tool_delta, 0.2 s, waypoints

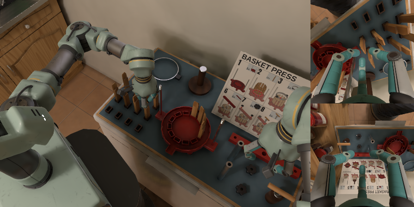R 268 627 220, 0 100 0, -43 0 91, 44, tips 0 -30 146, 26 15 146, -26 15 147. L -59 831 527, 0 100 0, -82 0 57, 23, tips 0 27 146, 13 -8 147, -13 -8 147. Base. Camera 990, -2 85 52, 100 3 0

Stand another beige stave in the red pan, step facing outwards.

R500499500t500501499i500501500m500500499 L499498528500500501501t500500500i500500500m500500500 B500500500
